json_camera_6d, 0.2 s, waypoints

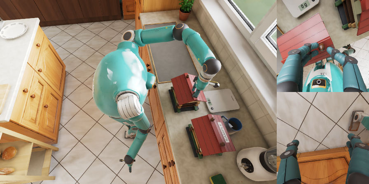R -70 624 1317, 1 50 87, -2 -87 50, 126, tips 0 -75 146, 12 74 147, -12 74 147. L 329 4 863, 1 50 86, -38 80 -46, 21, tips 0 19 145, 12 -19 146, -12 -19 146. Base. Camera 1866, 0 -50 -86
{"right": {"position": [-0.070, 0.624, 1.317], "rotation": [-1.000, 0.023, -0.004, -0.021, -0.867, 0.498], "gripper": 0.126, "thumb": [0.000, -0.075, 0.146], "index": [0.012, 0.074, 0.147], "middle": [-0.012, 0.074, 0.147]}, "left": {"position": [0.329, 0.004, 0.863], "rotation": [0.926, 0.321, -0.197, -0.377, 0.802, -0.464], "gripper": 0.021, "thumb": [0.000, 0.019, 0.145], "index": [0.012, -0.019, 0.146], "middle": [-0.012, -0.019, 0.146]}, "base": [0.000, 0.000, 0.000]}

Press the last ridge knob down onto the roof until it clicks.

{"right": {"position": [-0.070, 0.624, 1.317], "rotation": [-1.000, 0.023, -0.013, -0.026, -0.866, 0.500], "gripper": 0.126, "thumb": [0.000, -0.075, 0.146], "index": [0.012, 0.074, 0.147], "middle": [-0.012, 0.074, 0.147]}, "left": {"position": [0.333, -0.009, 0.854], "rotation": [0.925, 0.304, -0.229, -0.377, 0.813, -0.444], "gripper": 0.021, "thumb": [0.000, 0.019, 0.145], "index": [0.012, -0.019, 0.146], "middle": [-0.012, -0.019, 0.146]}, "base": [0.000, 0.000, 0.000]}
